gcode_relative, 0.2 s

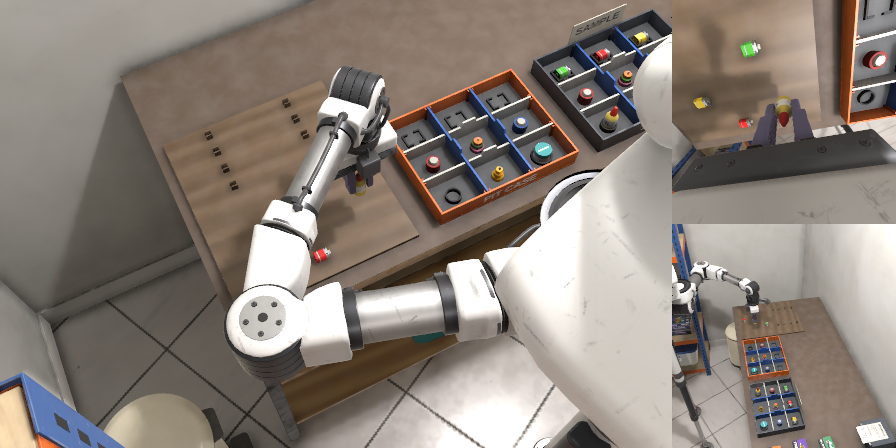R 621 9 95, 1 0 -100, -25 -97 0, 21. Base. Camera 122 418 1085, 41 -29 -87, -65 -76 -5

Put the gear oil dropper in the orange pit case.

G91 G1 X-25.9 Y-40.5 Z-0.7 A0.0 B0.0 C0.0 S17.7
